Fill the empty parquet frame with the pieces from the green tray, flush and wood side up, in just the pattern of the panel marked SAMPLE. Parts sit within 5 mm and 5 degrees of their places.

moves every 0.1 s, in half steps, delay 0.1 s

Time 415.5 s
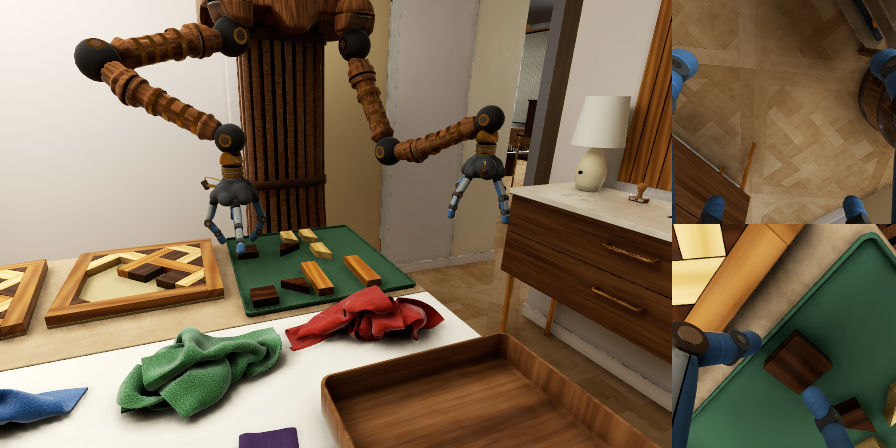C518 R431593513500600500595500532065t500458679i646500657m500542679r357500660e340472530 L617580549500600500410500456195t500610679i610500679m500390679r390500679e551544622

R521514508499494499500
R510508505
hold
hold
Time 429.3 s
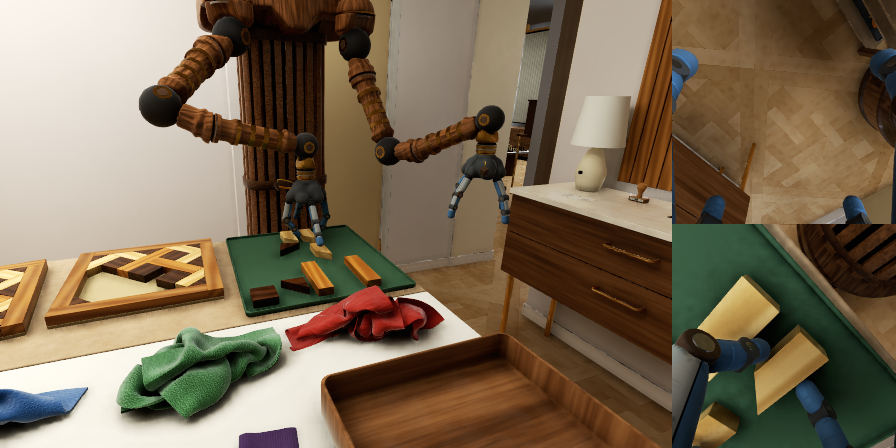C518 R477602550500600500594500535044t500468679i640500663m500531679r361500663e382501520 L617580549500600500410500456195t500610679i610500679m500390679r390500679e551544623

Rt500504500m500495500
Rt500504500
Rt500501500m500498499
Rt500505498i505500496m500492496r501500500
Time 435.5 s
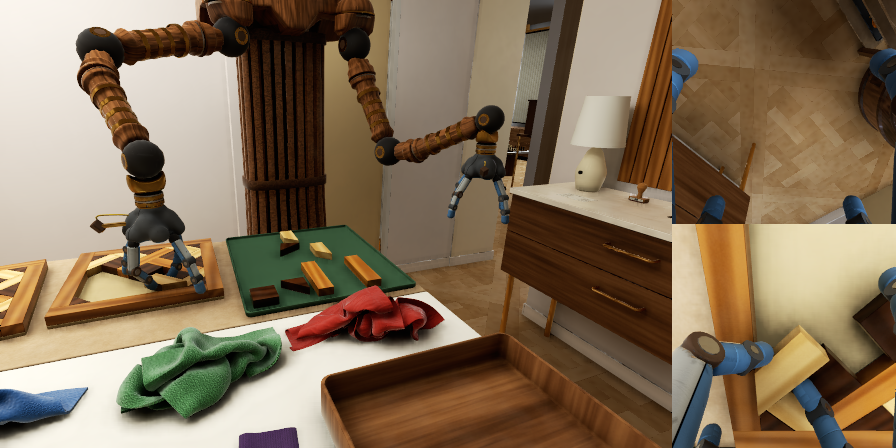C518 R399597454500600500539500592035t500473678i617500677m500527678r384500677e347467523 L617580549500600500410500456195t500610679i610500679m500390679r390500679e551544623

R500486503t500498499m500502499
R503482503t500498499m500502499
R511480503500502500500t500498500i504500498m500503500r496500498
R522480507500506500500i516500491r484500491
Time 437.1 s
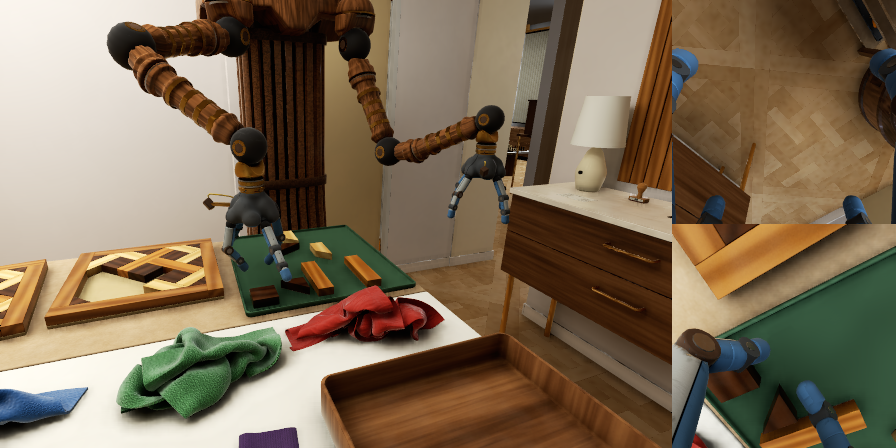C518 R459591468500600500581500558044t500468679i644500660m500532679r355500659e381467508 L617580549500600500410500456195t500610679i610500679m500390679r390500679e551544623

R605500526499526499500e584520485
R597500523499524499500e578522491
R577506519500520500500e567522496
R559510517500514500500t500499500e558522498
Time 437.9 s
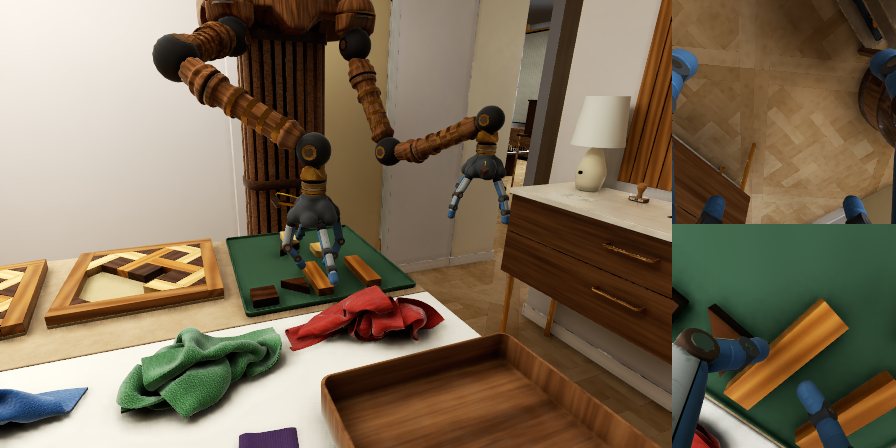C518 R489595475500600500593500536045t500468679i644500659m500532679r355500659e403473506 L617581549500600500410500457195t500610679i610500679m500390679r390500679e551544623

hold
hold
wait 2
R499500501
hold
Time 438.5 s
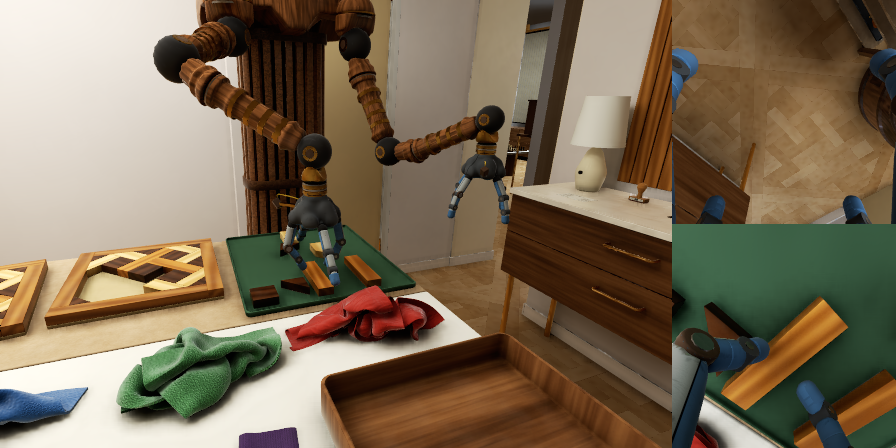C518 R489595475500600500593500536045t500467679i644500659m500532679r355500659e403473506 L617580549500600500410500456195t500610679i610500679m500390679r390500679e551544623

hold
hold
R499506501500502500500
R499514501
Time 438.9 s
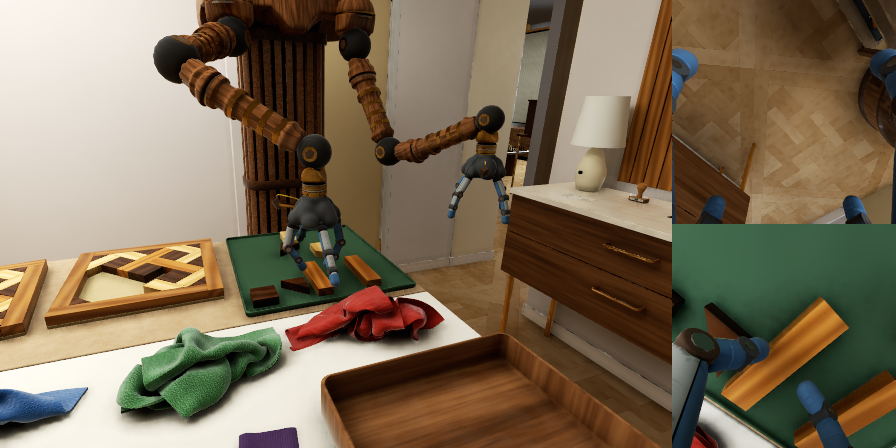C518 R489596475500600500593500536045t500467679i644500659m500532679r355500659e403473506 L617580549500600500410500456195t500610679i610500679m500390679r390500679e551544623

R500520503
R500520500
R499518501
R500512503
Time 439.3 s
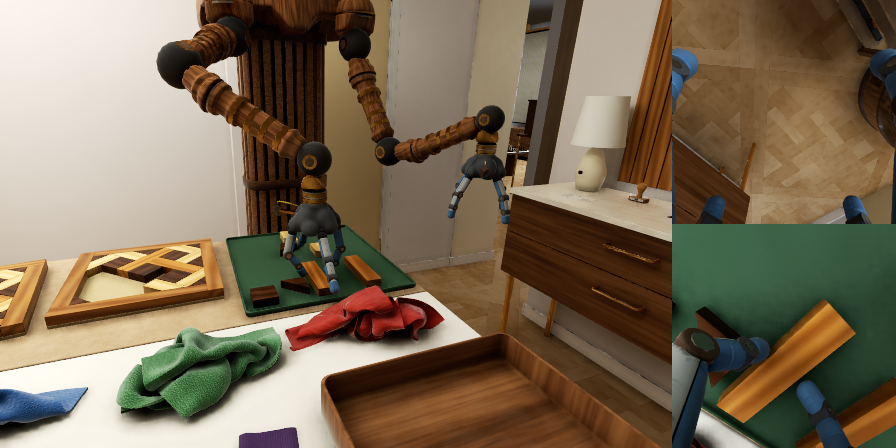C518 R489600475500600500594500535045t500467679i644500659m500532679r355500659e404477507 L617580549500600500410500456195t500610679i610500679m500390679r390500679e551544623

R500504503
hold
hold
R499498501t500505500m500495500
hold
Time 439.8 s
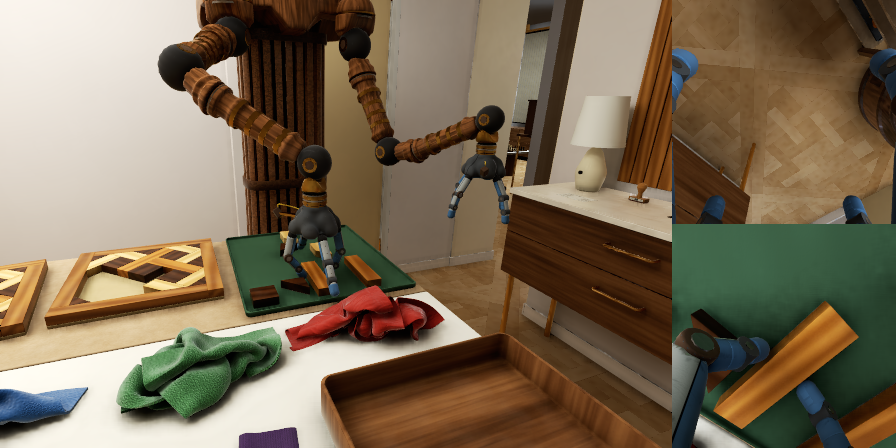C518 R489602475500600500594500535045t500468679i644500659m500532679r355500659e404478507 L617580549500600500410500456195t500610679i610500679m500390679r390500679e551544623

Rt500505500
Rt500501499i501500499m500499499
Rt500505497i499500500m500492496r501500500
Rt500510495i496500504m500485493r505500504
Rt500512495i493500506m500483492r508500507
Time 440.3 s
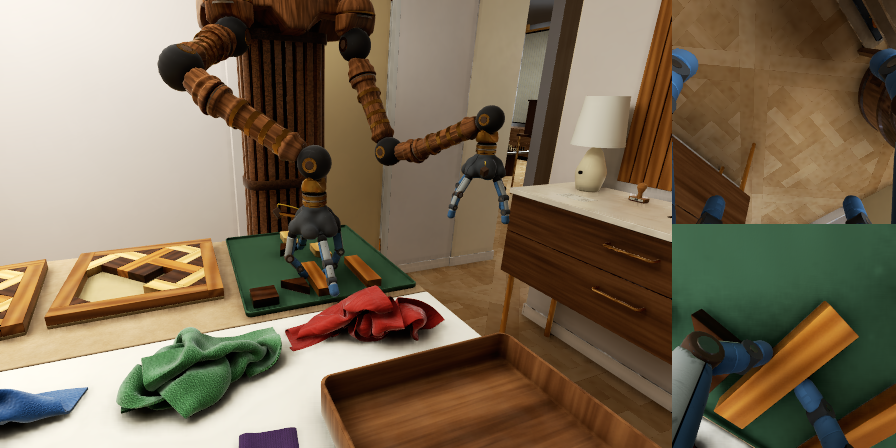C518 R489602475500600500594500535037t500472678i643500660m500528678r356500659e404478507 L617580549500600500410500456195t500610679i610500679m500390679r390500679e551544623

Ri492500506r508500506
R500492503i492500506r506500504
R500484503i493500505r505500504
R499474501i494500504r507500504
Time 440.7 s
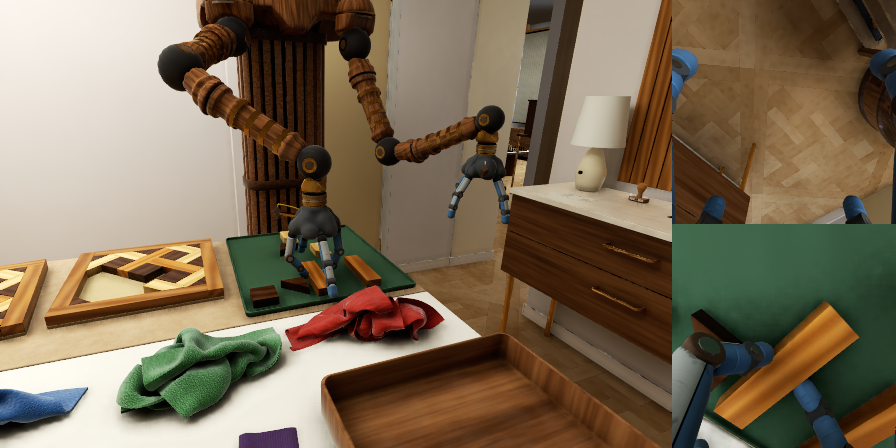C518 R489601475500600500594500535034t500473678i634500667m500527678r367500668e404478507 L617580549500600500410500456195t500610679i610500679m500390679r390500679e551544623

R499466501i495500503r507500504
R494464503500502500500e497478494
R484468501500508500500i496500502r506500503
R469474499500516500500i495500503r506500503
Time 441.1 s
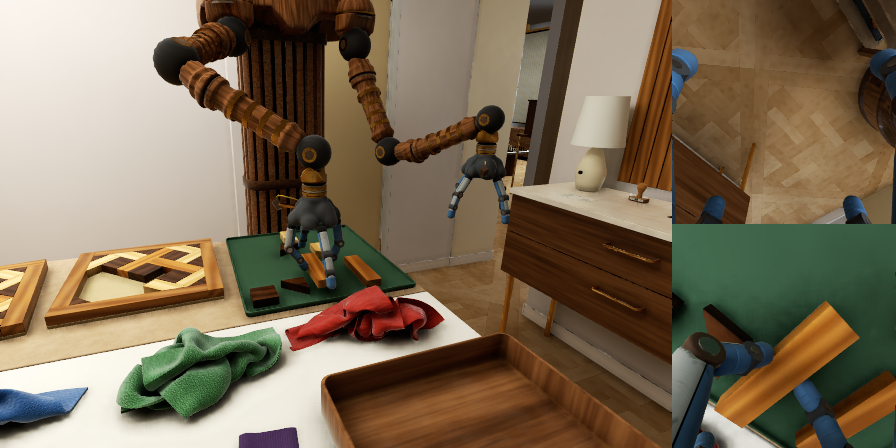C518 R488595475500600500594500534034t500473678i628500672m500527678r375500673e402473506 L617580549500600500410500456195t500610679i610500679m500390679r390500679e551544623

R450480499500526500500
R429484500500538500500i495500502r505500502e443490506
R409488499500548500500i497500501r504500502e430488510
R397494497500554500500e420494516
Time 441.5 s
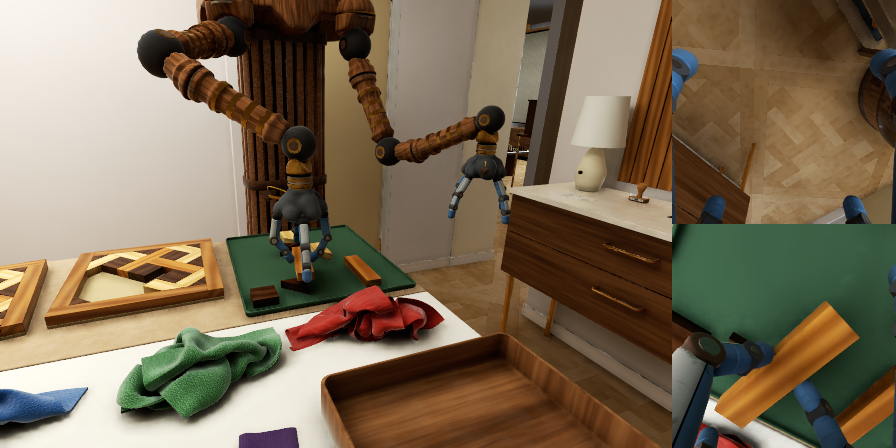C518 R478591474500600500599500515034t500473678i623500674m500527678r380500675e391470506 L617580549500600500410500456195t500610679i610500679m500390679r390500679e551544623

R393496495501556499500i496500502r503500501e417500522
R391498497503558500500e417500527
R391498497501558501500e424502529
R391498497501556501500e422498533
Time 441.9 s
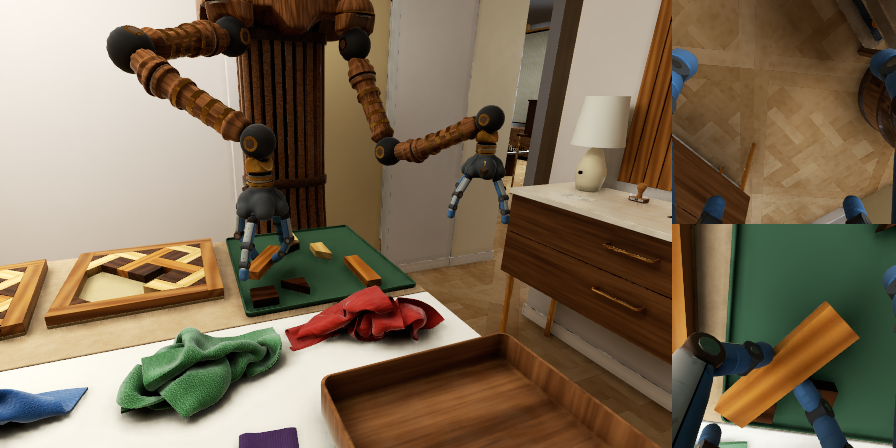C518 R451590473500600500594500466034t500473678i618500676m500527678r385500677e366468513 L617580549500600500410500456195t500610679i610500679m500390679r390500679e551544623

R391498497500558500500e425498536
R393498498500558500500e432504538
R393496498501556501500e434502541
R393498498501556501500e439504543
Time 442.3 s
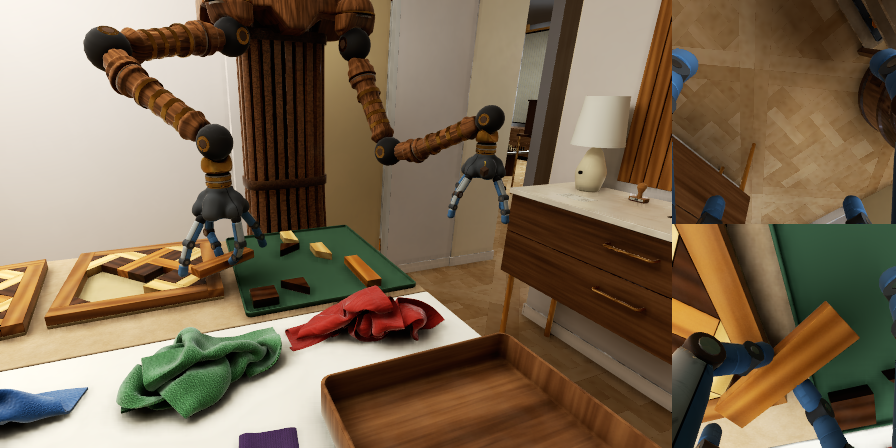C518 R429590472501600500573500432034t500473678i617500677m500527678r385500677e352467520 L617580549500600500410500456195t500610679i610500679m500390679r390500679e551544623

R393498495499558501500e441502543
R393498495499558501500e446498541
R393496498501558501500e450500543
R393496498501558501500e453504546
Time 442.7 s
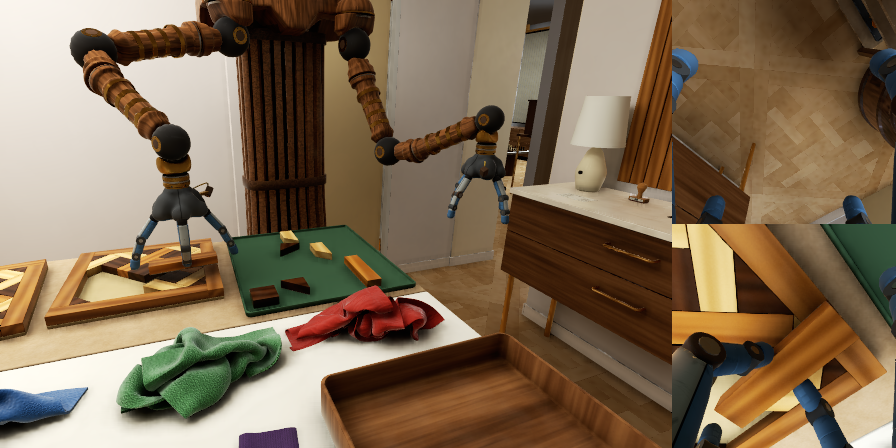C518 R405590470500600500536500407034t500473678i617500677m500527678r385500677e337467531 L617580549500600500410500456195t500610679i610500679m500390679r390500679e551544623

R393498498499556501500e457504545
R397498497499554501500e461506544
R402498497500552500500e470506535
R417502498500546500500e477506529
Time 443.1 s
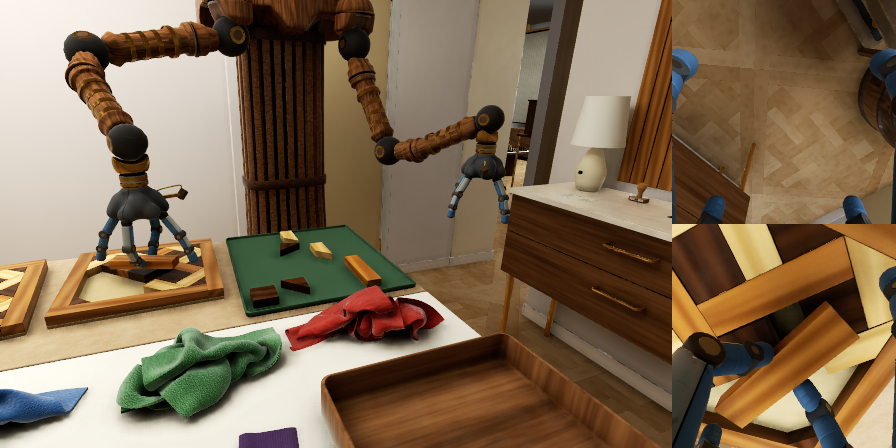C518 R381590469500600500492500400034t500473678i617500677m500527678r385500677e326467542 L617580549500600500410500456195t500610679i610500679m500390679r390500679e551544623

R434506498500536503500e486510521
R455510501500526503500e495512510
R472510502499516501500e500510503
R489508502
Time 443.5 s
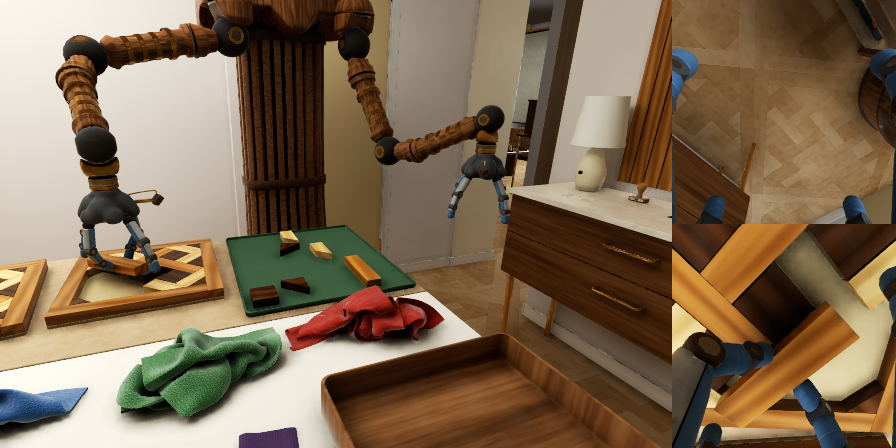C518 R364592468500600500462500408034t500473678i617500677m500527678r385500677e322469548 L617580549500600500410500456195t500610679i610500679m500390679r390500679e551544622

R497502503
hold
R501496501500500500500
hold
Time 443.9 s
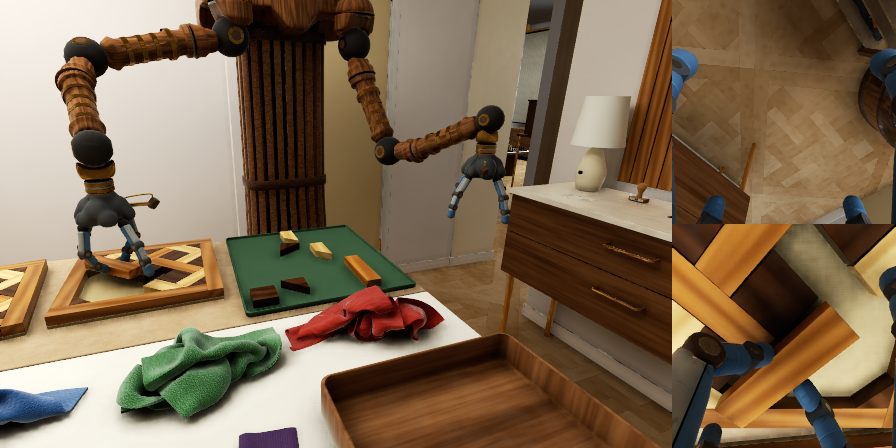C518 R363594468500600500461500408034t500473678i617500677m500527678r385500677e322470548 L617580549500600500410500456195t500610679i610500679m500390679r390500679e551544622

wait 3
R503496503
hold
R503496503
hold
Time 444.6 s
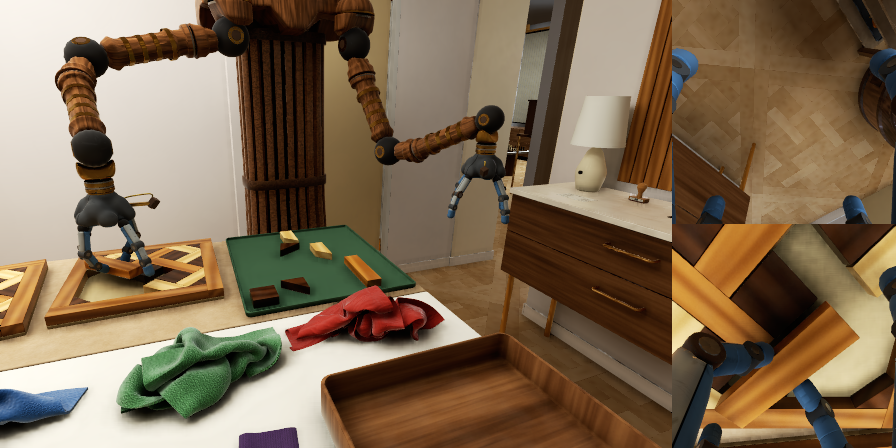C518 R364593468500600500461500408034t500473678i617500677m500527678r385500677e322470548 L617580549500600500410500456195t500610679i610500679m500390679r390500679e551544623

hold
R500502503500502500500
R500506503
R500508503
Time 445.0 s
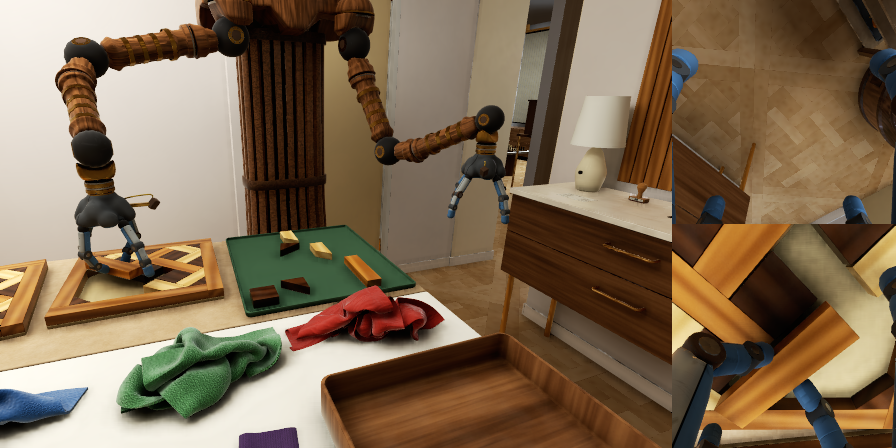C518 R364594468500600500460500408034t500473678i617500677m500527678r385500677e322470548 L617580549500600500410500456195t500610679i610500679m500390679r390500679e551544623

R500510503
R500508506
R498504507
R498500507
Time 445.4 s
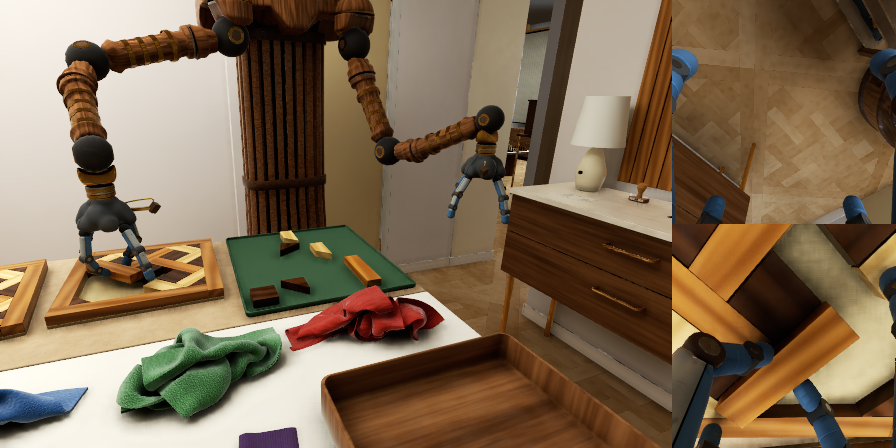C518 R363597469500600500460500408034t500473678i617500677m500527678r385500677e322472548 L617580549500600500410500456195t500610679i610500679m500390679r390500679e551544623

R498500507500498500500
hold
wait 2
R500498503t500506497i499500500m500492497
Rt500501500i500499500m500499500
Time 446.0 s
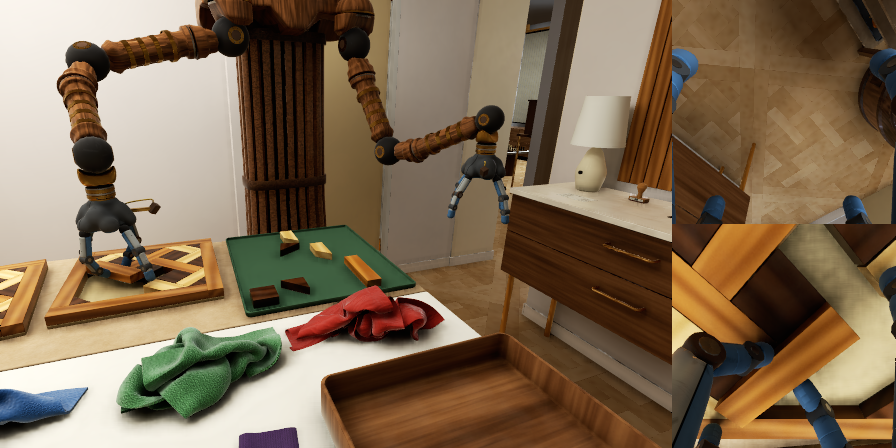C518 R363597469500600501461501408034t500473678i617500677m500527678r385500677e322472549 L617580549500600500410500456195t500610679i610500679m500390679r390500679e551544623

Rt500499500i501500500m500501500
R503492503t500498500i501500500m500501499
R503486503t500498499m500502499
R501482504t500497500i503500498r496500498
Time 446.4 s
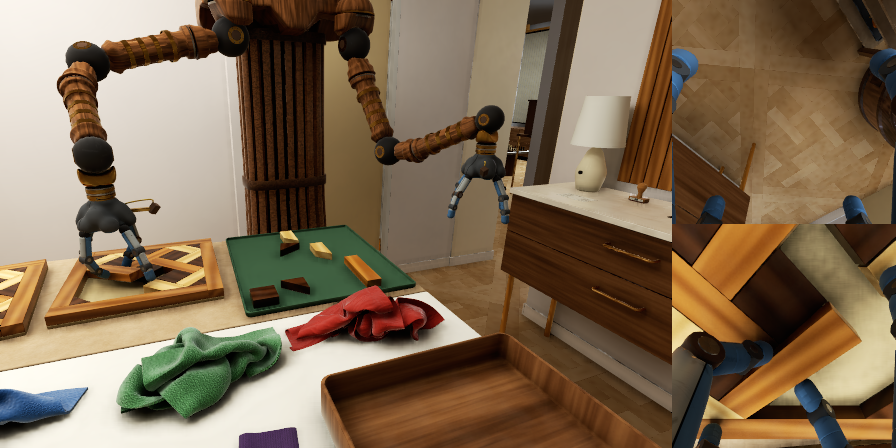C518 R363597469500600501461501408038t500472679i618500677m500529678r385500677e322472549 L617580549500600500410500456195t500610679i610500679m500390679r390500679e551544623

R508480509500494500500t500497500i515500491r485500492
R519480515500488500500i521500487m500502501r483500491e500484494
R531482525500480500500i520500487r479500487e499482496
R548486538500468500500i515500489r482500488e500484494
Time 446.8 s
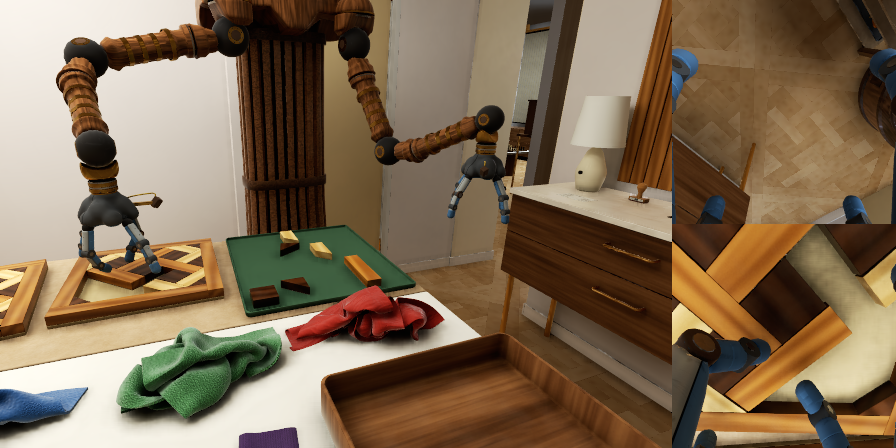C518 R365593471500600500465500406042t500469678i629500670m500531678r374500671e321469549 L617580549500600500410500456195t500610679i610500679m500390679r390500679e551544623

R564490550500456500500i509500493r488500491e503488492
R578494559500448500500i506500495r493500494e506490489
R585496566500444500500r498500498e512488481
R586496568500444500500r497500497e517492477
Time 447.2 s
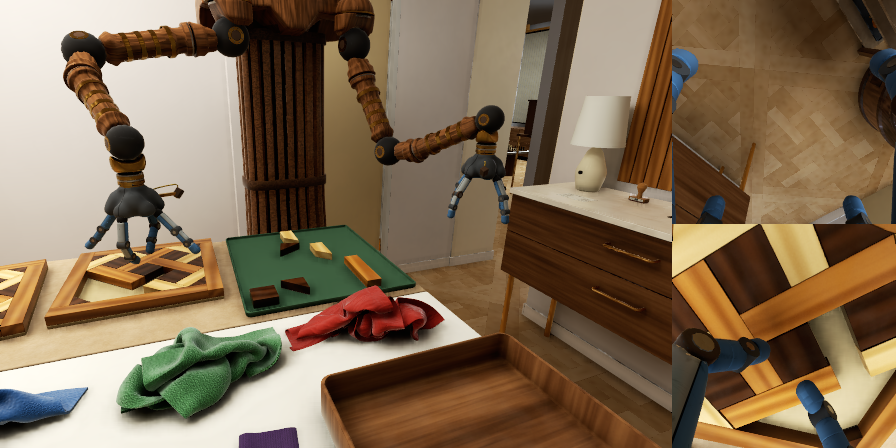C518 R379592481500600500497500400044t500469678i645500659m500531679r358500661e321465548 L617580549500600500410500456195t500610679i610500679m500390679r390500679e551544622

R588498566501444499500r497500497e521496473
R588500569501442499500r497500497e527498467
R588498566501442499500m500501500r497500497e534498460
R588498566501442499500r497500497e539498456
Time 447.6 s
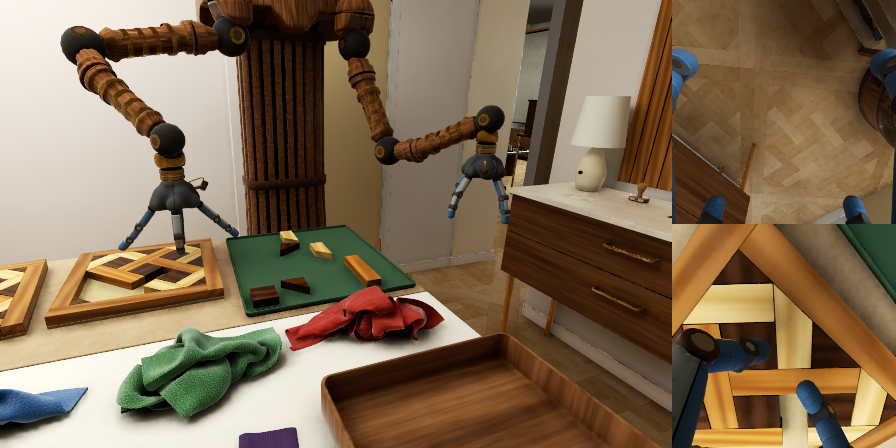C518 R398592496500600499541500409044t500469678i646500658m500531679r360500663e325463543 L617580549500600500410500456195t500610679i610500679m500390679r390500679e551544623

R588498566500442500500r497500497e546502453
R588498569500444500500r497500497e552504450
R589496568501444499500
R586498568503442500500r495500496
